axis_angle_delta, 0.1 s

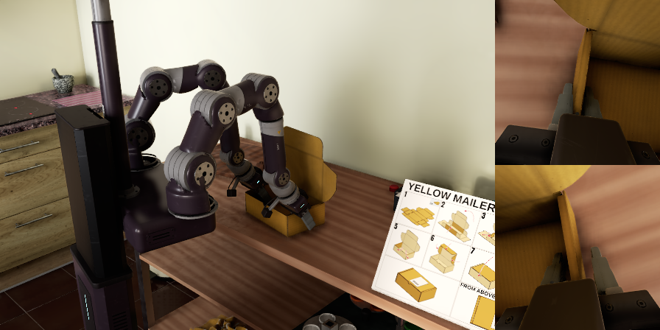R 482 -110 31, 52 5 -85, 5 -100 -3, 40. L 470 113 35, 55 2 -83, 5 -100 1, 16. Base. Camera -476 -1386 845, 47 80 -36, 85 -52 -3

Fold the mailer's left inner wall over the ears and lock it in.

right position: 0.0 -0.1 2.2; rotation: 0.20 0.98 0.08 6.1
left position: 0.0 0.1 -0.5; rotation: 0.93 -0.30 0.22 0.6; gripper: 1.3
base: 0.0 0.0 0.0
